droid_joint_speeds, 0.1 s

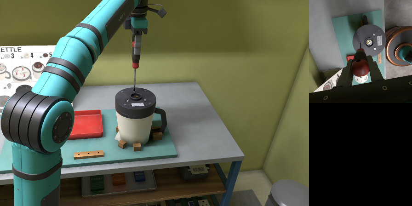R joints 56 8 66 0 106 -126, 421 -530 395, 0 -1 -100, -94 33 -1, 31. Base. Camera -412 10 811, 67 -51 -54, -57 -82 7

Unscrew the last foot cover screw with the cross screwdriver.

[-0.01, 0.02, -0.11, 0.01, 0.09, -0.03, 0.80, 0.000, 0.000, 0.00]
